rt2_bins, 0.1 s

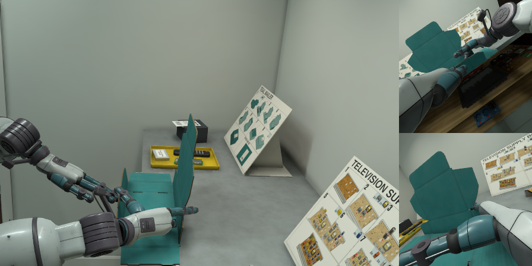R 651 -111 847, 22 83 -51, 97 -16 15, 119, tips 110 -32 111, 36 167 131, 7 63 150. L 430 1 832, 16 -5 -99, -96 23 -16, 33, tips 72 -128 92, 38 -177 119, 5 -185 132. Base. Camera 461 -1100 1439, 27 91 -31, 96 -26 8

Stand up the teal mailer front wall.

0 128 128 128 128 128 128 1 128 128 128 128 128 128 128 128 128 138 126 126 128 128 128 179 128 128 128 128 128 128 128 127 126 128 128 128
